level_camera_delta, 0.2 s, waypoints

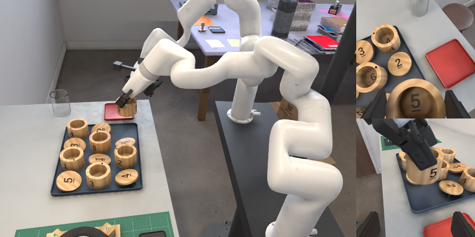R -116 612 1040, -12 39 -91, -99 0 13, 89. L -151 570 920, -55 82 18, 31 1 95, 74. Camera 734, 4 58 82, 100 -7 0

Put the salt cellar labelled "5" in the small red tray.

R500500500501501501500 L504490503501532500490
